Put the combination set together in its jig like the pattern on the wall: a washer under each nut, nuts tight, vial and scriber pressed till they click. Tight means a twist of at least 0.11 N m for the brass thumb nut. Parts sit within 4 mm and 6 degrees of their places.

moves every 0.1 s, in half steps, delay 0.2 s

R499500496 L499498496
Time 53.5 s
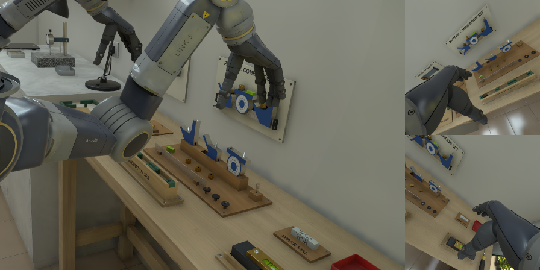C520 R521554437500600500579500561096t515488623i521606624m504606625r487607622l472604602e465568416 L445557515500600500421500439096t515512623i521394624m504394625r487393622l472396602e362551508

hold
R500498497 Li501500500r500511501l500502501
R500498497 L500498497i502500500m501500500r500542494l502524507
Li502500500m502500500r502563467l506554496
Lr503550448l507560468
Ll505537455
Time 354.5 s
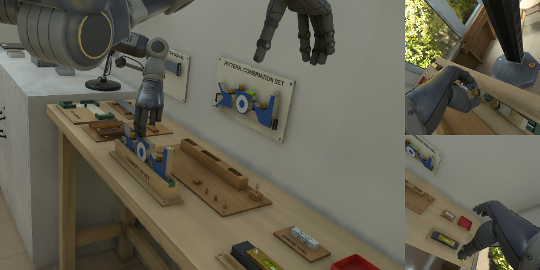C520 R533527418500600500583500556096t515488623i521606624m504606625r487607622l472604602e480506460 L463606521499600500499500600022t516471624i524434625m506434625r490461565l478460558e393541554

Li500504500m500504500
Lt500497500i500505500m500504500
Lt500497500m500505500
Lt500499500i500505500m500499500
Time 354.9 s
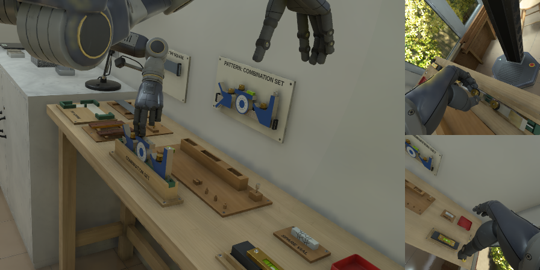C520 R532527418500600500583500556096t515488623i521606624m504606625r487607622l472604602e480505460 L463606521500600500499500600014t515468624i524439625m506438625r490460566l479461559e392541554

Li500501500m500501500
Lt501491498i499503499m500505498r500500498l500500499
Lt501485495i498506497m499508496r500500497l500500497
Lm499508497r500500497l501500497
L500500497500512500500i499507498r500500497
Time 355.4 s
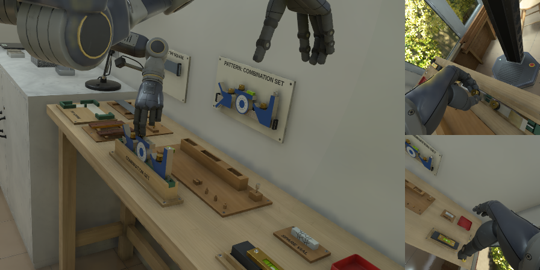C520 R533527418500600500583500556096t515488623i521606624m504606625r487607622l472604602e480505460 L463606521500600500499500600010t515466624i524442626m507440626r490460565l479461559e393541554

L500500497500550500500t501487496m500508497r500500497l501499498
L500500497500586500500r500500497l500500498e589486491
L502500496500600500500t500486495i499507497r500500497l500500498
L502500496500602500500t498484494i498508497m500508496r500500497l500500498e594482479
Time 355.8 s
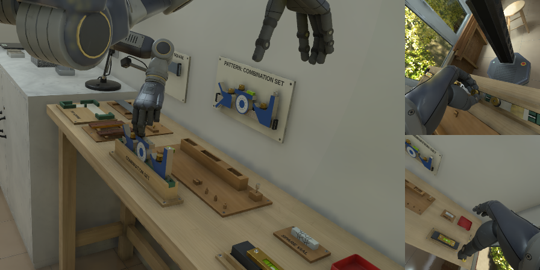C520 R532527418500600500583500556096t515488623i521606624m504606625r487607622l472604602e480505460 L463606521500600500524500597008t517465624i524443625m506441625r490460562l479461555e397541554

L499500496502602499500t496482493i498510496m500508496l500499498
L497500497502590499500t494483494m500507497r500499498l500499498e567480478
L496500498501552502500t492483494i498513496r500499498
Lt489484494i497513495m500503499l500499499
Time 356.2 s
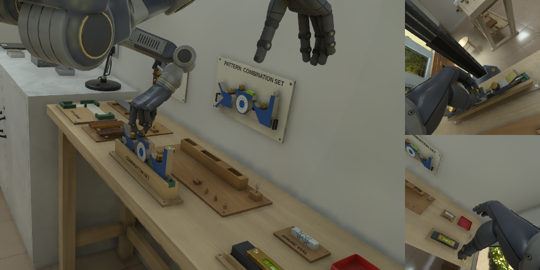C520 R533527418500600500583500556096t515488623i521606624m504606625r487607622l472604602e480505460 L464606520500600500584500554006t522464623i524441626m506444624r490460559l479460553e416537550

L497500503500502500500
Lt487484494i497514495r499499499l500499499
L497500500
Lt489485494i498513495
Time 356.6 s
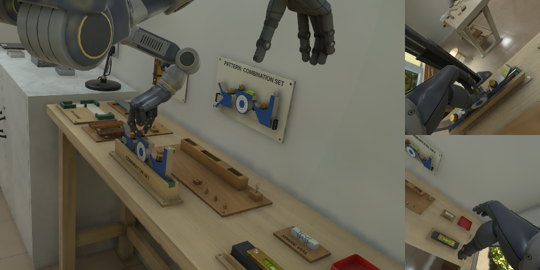C520 R533527418500600500583500556096t515488623i521606624m504606625r487607622l472604602e480505460 L464606521500600500591500541005t523463624i523440626m505446624r490459557l478459551e421535549

L499500498500498500500t493493498i499507498m501501500
L499500498500494500500t500501500i499500500m500500499r501501500
L497500500502492499500t500502500i500498500m500498500
L497500500502492499500t499503500i500497500m500497500
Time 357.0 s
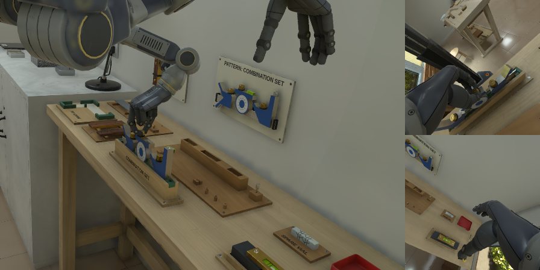C520 R533527418500600500583500556096t515488623i521606624m504606625r487607622l472604602e480505460 L464606520500600500590501543006t524464624i524440626m505446624r490458556l478458551e420535549

L499500498500492500500t499503500i500497500m500495501
L499500498500490500500t497507500i500494499m500490501r500500503l500501501
L497490500t495506500i500496499m501489501r500501504l501502505
L499478498t494504500m501489501r499500507l500501504
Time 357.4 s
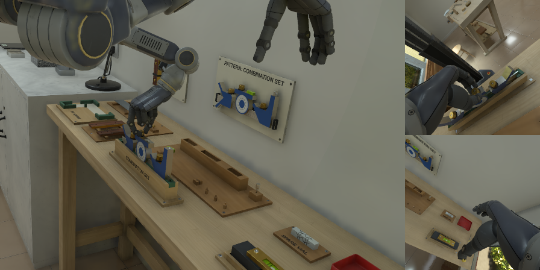C520 R533527418500600500583500556096t515488623i521606624m504606625r487607622l472604602e480505460 L464606521500600500587500549013t523467624i523436626m505442624r491459557l478459551e419536549

L508472494500492500500t495502500m501496501r499500505l501502504e507486499
L521472491500478500500t496501500m500501500r500500502l500501504e509488498
L544478484500458500500i500501500r500500502l500500504e519500492
L569486477500436500500r500500502e524508488
